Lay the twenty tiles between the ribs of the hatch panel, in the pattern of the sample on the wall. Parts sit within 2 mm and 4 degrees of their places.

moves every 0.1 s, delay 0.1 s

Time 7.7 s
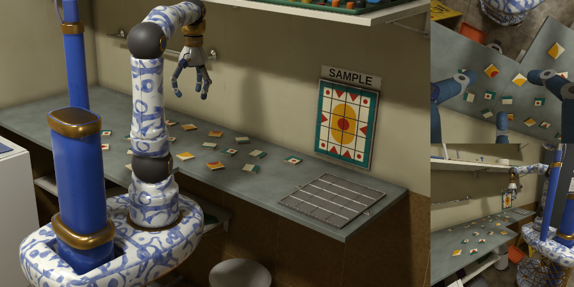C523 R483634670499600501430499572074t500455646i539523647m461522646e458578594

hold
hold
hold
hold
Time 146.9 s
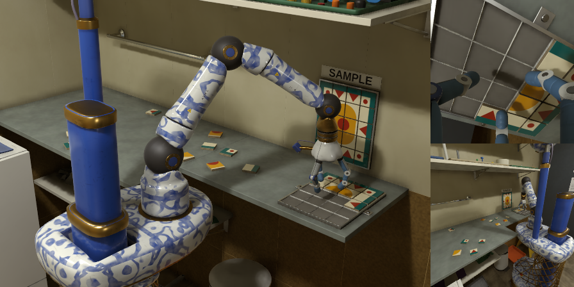C523 R580694637507600502575494566067t500458646i536521647m464520646e504592637

R442499539500506502500e458482507
R442500539500506502500e460485504
R443500539500506502500
R443500539500507502500
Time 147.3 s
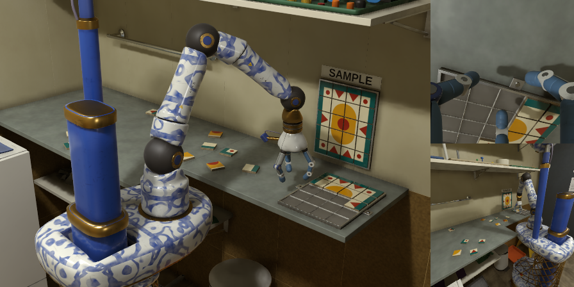C523 R556694653505600501580495559067t500458646i536521647m464520646e487585637

R443499540500507502500
R442500540500506503500
R442500539500506502500
R443500539500506502500
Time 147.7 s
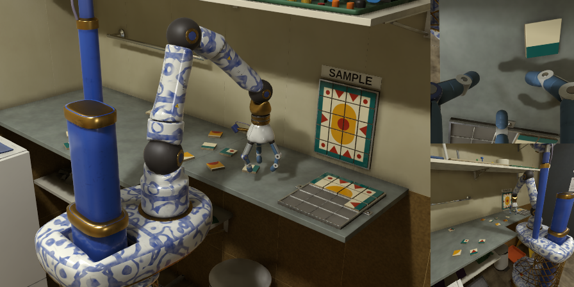C523 R532694669503600501586497551067t500458646i536521647m464520646e476582634

R443500540500506502500
R444501539500506502500
R451502534500505502500
R460503527500504502500
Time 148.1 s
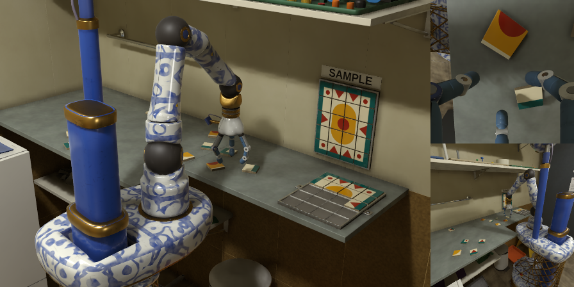C523 R509694684502600500590498544067t500458646i536521647m464520646e469581634

R473503519
R483502512501502501500
R492501506
hold
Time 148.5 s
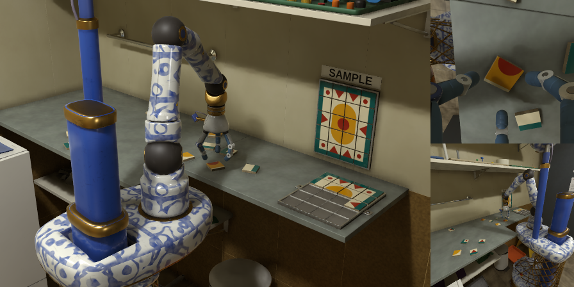C523 R501695690501600500591499541067t500458646i536521647m464520646e468582636

hold
hold
R499509501
R498518502
R499521501
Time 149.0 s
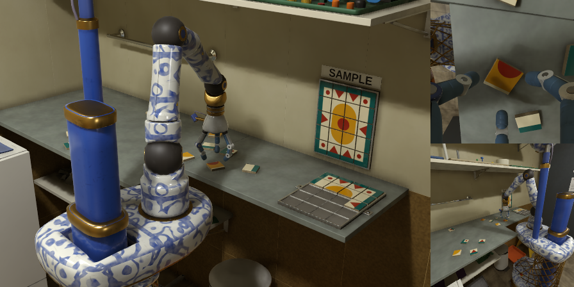C523 R500698690500600500591500541067t500458646i536521647m464520646e468583639

R500517500
R500512500500500500500
R500508500
R500504500
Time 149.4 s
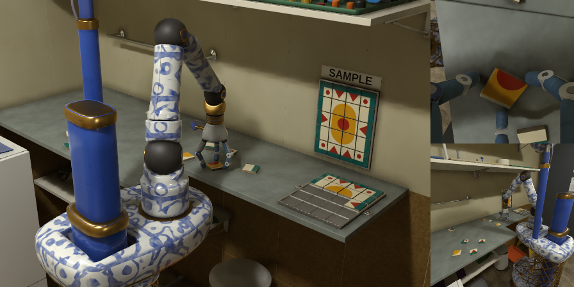C523 R500705691500600500591500541067t500458646i536521647m464520646e468584644

hold
hold
Rt500502500i498499500m502499500
Rt500508500i493496500m507496500
Rt500511500i490494500m510495500
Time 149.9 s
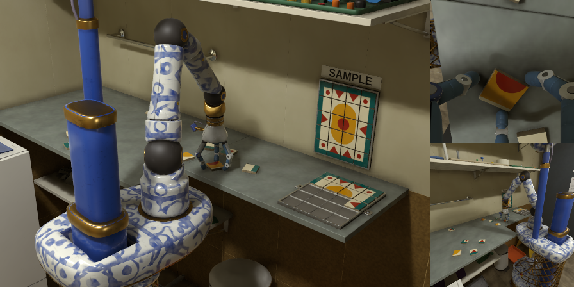C523 R500705691500600501591499541066t500459646i536521646m464520646e468584644

Rt500511500m510495500
Rt500511500
Rt500499500i497499499m503499499
Rt500502499i492496498m508496498
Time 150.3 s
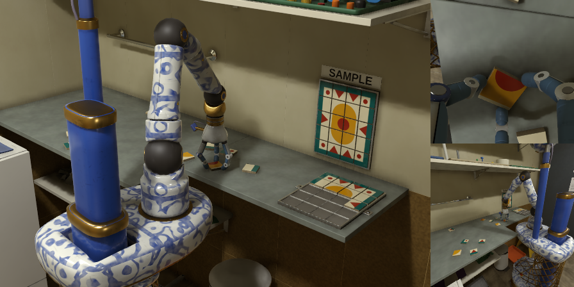C523 R500705691501600501591499541052t500470647i532519647m469517647e468584643

Rt500504498i488493497m511494496
Ri489494497
Rt500505498
Rm510496497
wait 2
R500496499i490495498
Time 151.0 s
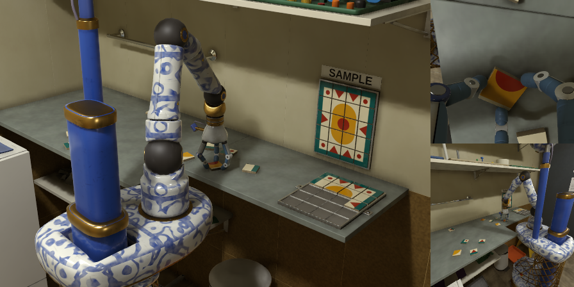C523 R500705691501600501591499541051t500469646i532518646m470516646e468584644

R501489499
R507482501
R516479502500498500500
R528480503500497499500i489496497m511497497
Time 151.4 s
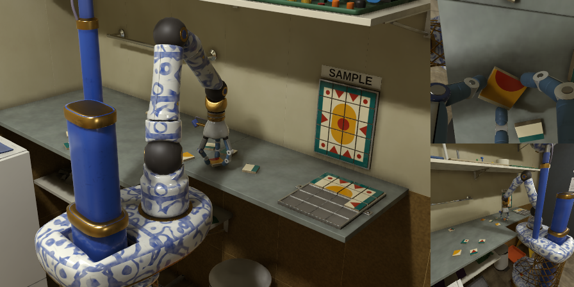C523 R503699691500600500591500542051t500469646i532517646m470516646e469583640

R540483503500496499500
R553490500499495499500
R563496495499494498500
R566499489500494497500e522511517
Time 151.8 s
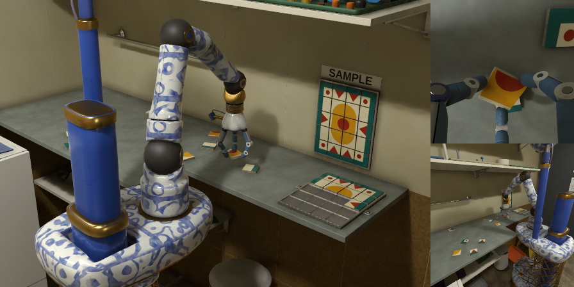C523 R524694691502600500588499548051t500469646i532517646m470516646e475585644

R565499483500494497500e524511514
R563500477500494497500e527510509
R562500472500493497500e529510504
R560500466500493497500
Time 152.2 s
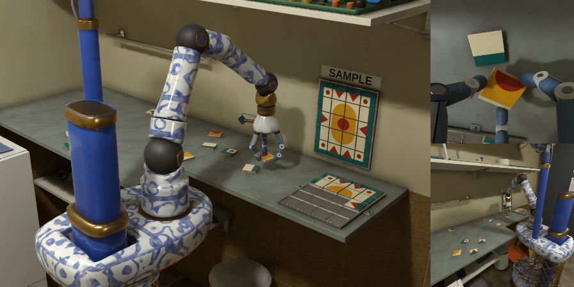C523 R550694682505600500583496556051t500469646i532517646m470517646e486590649

R556500462500493497500i488497497
R552500458500494497500
R550500454500494497500
R546500450500494497500
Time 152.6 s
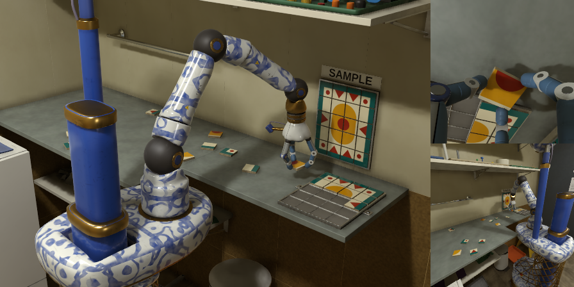C523 R573694665508600501577493564051t500469646i531518646m470517646e499593646

R543500448499494497500
R539500445499494497500
R535501444499494498500
R528501450500494498500e519507484
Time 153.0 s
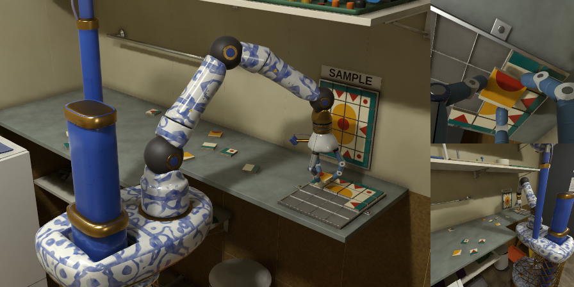C523 R590694643511599501570492571051t500469646i531518646m470517646e510596638

R520501459500496498500e514505487
R513501472499497498500
R508500481
R504500491
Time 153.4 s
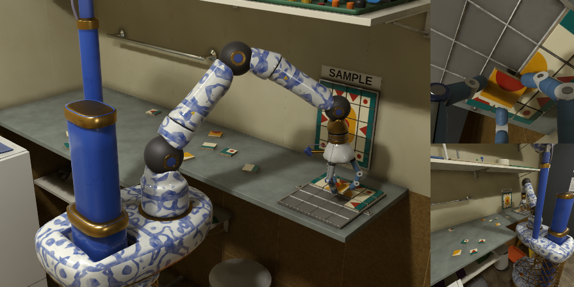C523 R596695630513599501567491574051t500469646i531518646m470517646e515598633

hold
hold
hold
R500507499501500500500
R500514499502500501500
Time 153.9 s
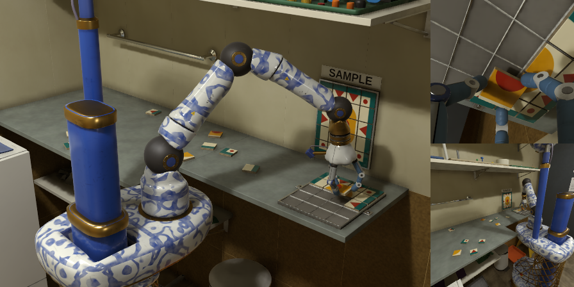C523 R597695629513599501567490574051t500469646i531518646m470517646e515599633

R500516499
R500513500
R499509500
R499506500
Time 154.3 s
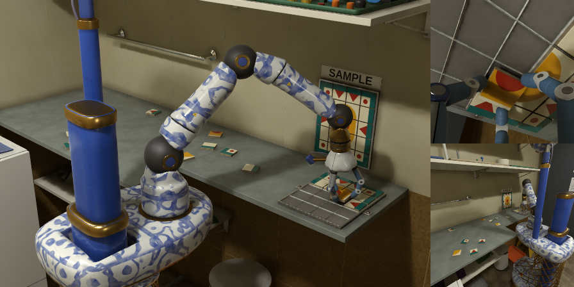C523 R597701629512599502567490574051t500469646i531518646m470517646e518601633

R497503500
R496502500t500503499i491498498m508498498
R497501500t500501500i497499500m503499500
Rt500499500i501500500m500499500
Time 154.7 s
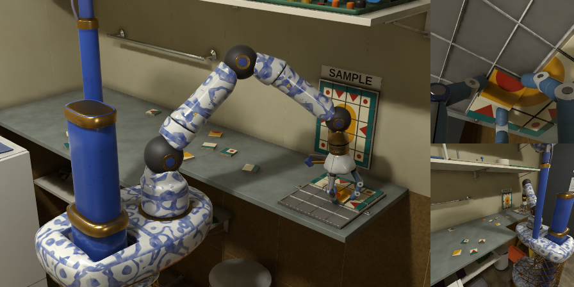C523 R596702629513599502567490574052t500470645i531519646m469517646e517600633

Rt500498500i502500500m499500500
Rt500498500
Rt500497500i502501500m498501500
Rt500494500i504502500m496502500
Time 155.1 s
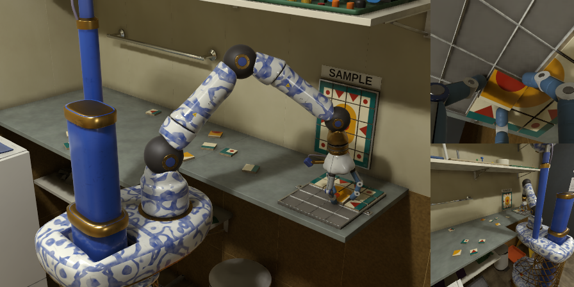C523 R596702629513599502567490574055t500468646i533519647m468518646e517600633

Rt500493501i503502500m496503501
Ri501501500m495503501
Rm496503501
hold
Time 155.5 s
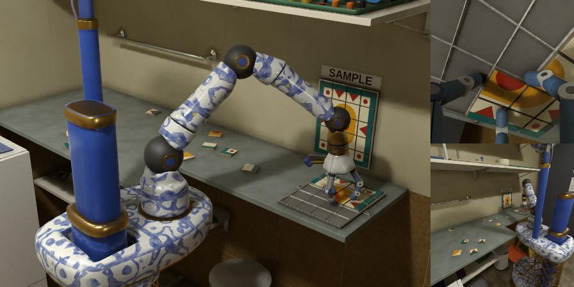C523 R596702629513599502567490574064t500461647i536521647m465520646e517600633

Rt500499500m497503500
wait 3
R500496500t500498500i501500500m497501501
R499492501
R496487506m500499500
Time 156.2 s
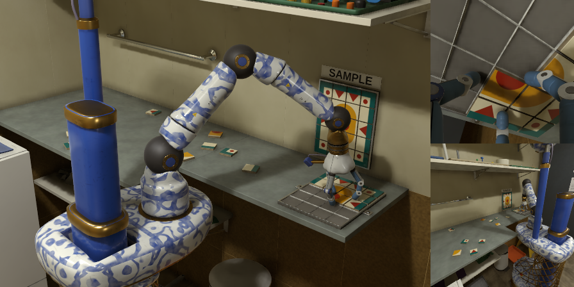C523 R596701629513599502567490574069t500459647i536520647m461522647e517600633

R491485513500499500500m502499500
R484484523500497501500
R477487533499496501500m502499500
R470492544499495501500
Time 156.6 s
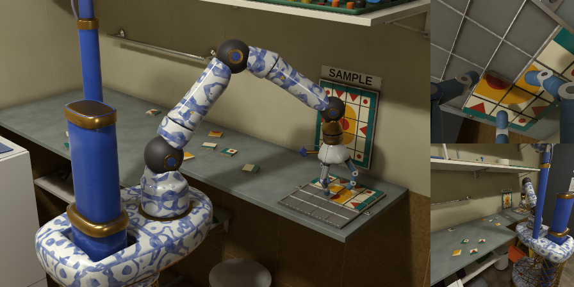C523 R589695637512599502564490576068t500458647i536520647m463521647e510595635

R465497551499495501500
R462499554499494502500
R461500555499494502500
R461500555499494502500
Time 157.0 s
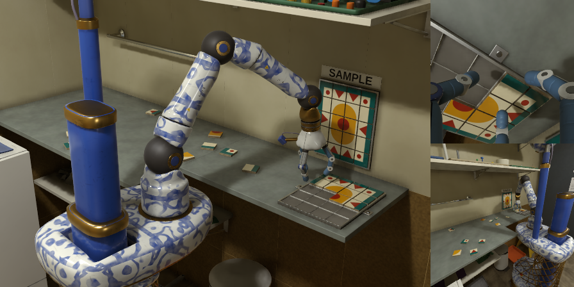C523 R574694659511599501558493581068t500458647i536520647m464521647e499591641

R462500555500494502500
R462499555500494502500
R462500555499494502500e482502519
R461500555499493502500e483504520
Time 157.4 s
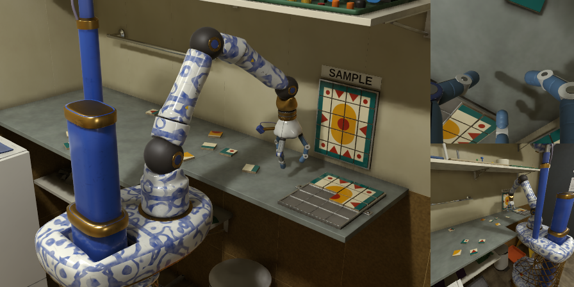C523 R558694682508600501551495586068t500458647i536520647m464521647e491591647

R461500555500494502500
R462499555500494502500
R462500555500494502500
R462501555500494502500
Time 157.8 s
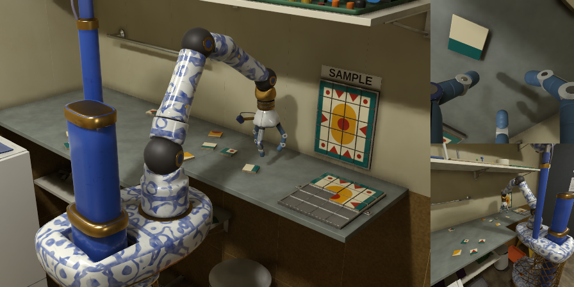C523 R542694705506600500543497590068t500458647i536520647m464521647e486594656

R462501554500494502500
R462500555500494501500
R462500556500494501500
R461500555501493502500
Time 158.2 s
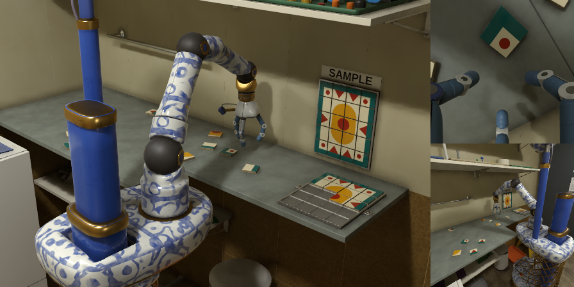C523 R525694728504600500536499593068t500458647i536520647m464521647e482600666

R462501555501493502500
R462501555501494502500
R463502554500494501500
R467503546500495501500
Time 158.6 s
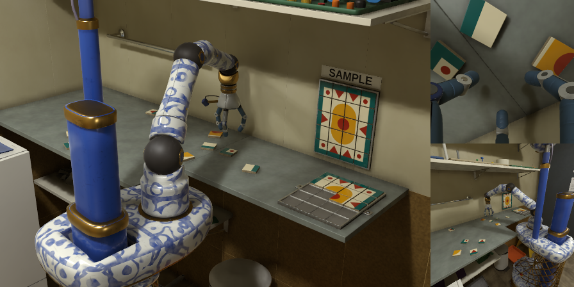C523 R509694751501600499527500596068t500458647i536520647m464521647e478612678

R474504537501496501500
R483504526501497501500
R489503517
R495501508501499500500
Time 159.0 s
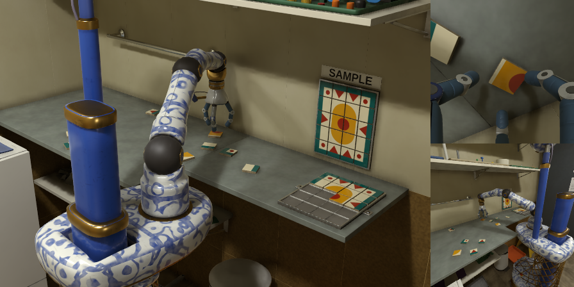C523 R501695762500600499522501597068t500458647i536520647m464521647e477624686

hold
hold
hold
R500500500
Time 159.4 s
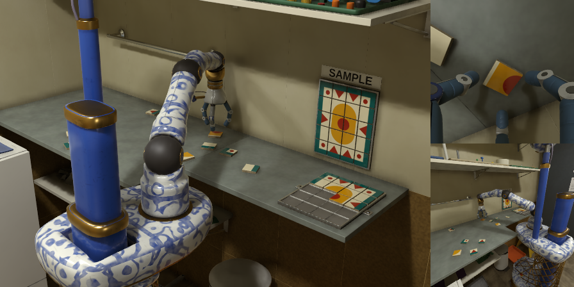C523 R500695763500600500522500598068t500458647i536520647m464521647e477624686

hold
R500505499
R500512498500501501500
R500517499
R500518500
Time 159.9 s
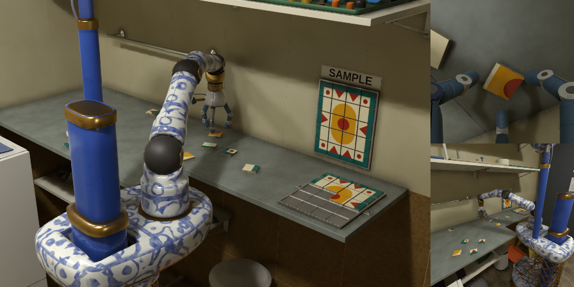C523 R500700763500600500523500597068t500458647i536520647m464521647e477625686

R500515500e496504503
R500510499
R500506499
hold
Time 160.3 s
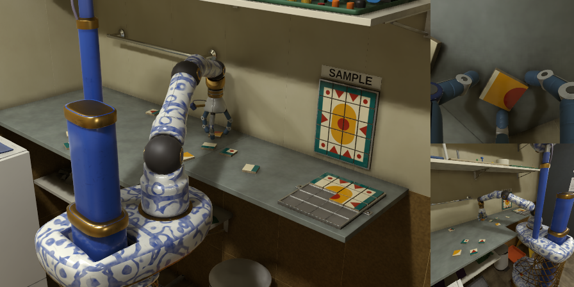C523 R500704763500600500523500597068t500458647i536520647m464521647e476626687

R500502500i500501500
hold
Rt500506500i495498500m505497500
Rt500511500i490495500m510495500
Rt500512500i489495500m511494500
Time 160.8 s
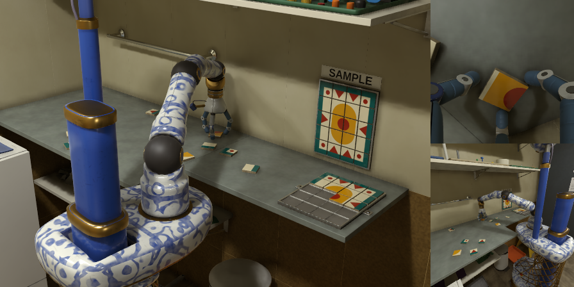C523 R500704763500600501523499597060t500463647i533519647m466519647e476626687

Rt500512500i490494500m511494500
Rt500500499i498499499m503499499
Rt500502498i493497497m507496497
Rt500505497i489494496m512494496
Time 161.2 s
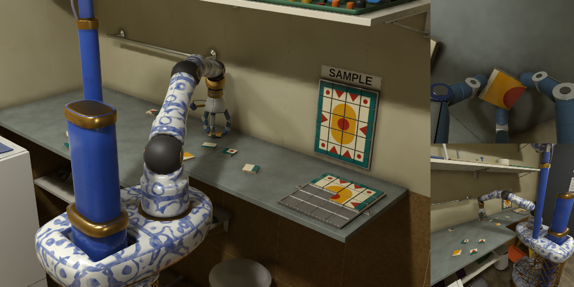C523 R500704763500600501523499597053t500468646i531517647m468518647e476626687

Ri489495497m511494497
Rm511495497
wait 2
R500496499
R501490498
R504483493500503500500
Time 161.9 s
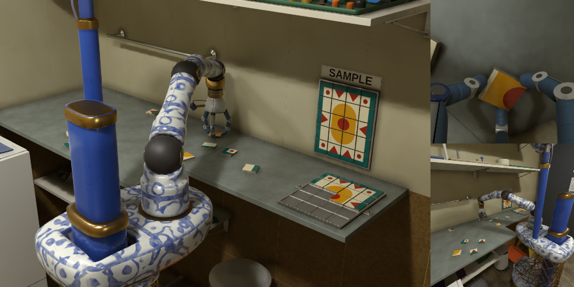C523 R500703763500600500523500597051t500469646i530517646m469517646e476625687

R509479487500506499500
R516479477500511499500
R523483467500516499500
R531489455500521499500
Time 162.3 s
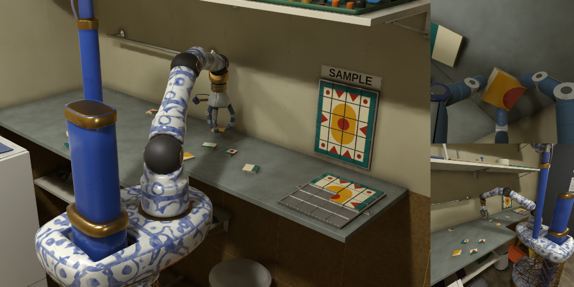C523 R507695754501600501537499593051t500469646i530517646m469517646e476614680

R536494447500524499500
R538498443500526499500
R538499444500527498500
R538499444499527498500
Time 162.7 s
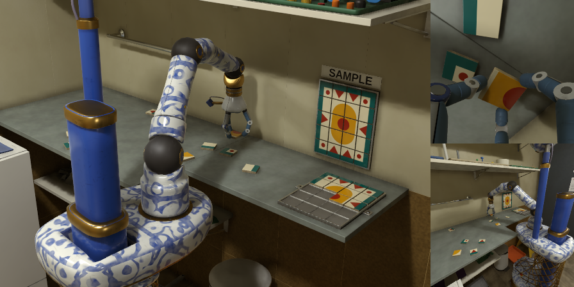C523 R522694732503600501568497574051t500469646i530517646m469517646e478601668

R538499443500527499500
R539499443500527499500
R539499443500527498500e505489483
R538499444500526498500e506492485
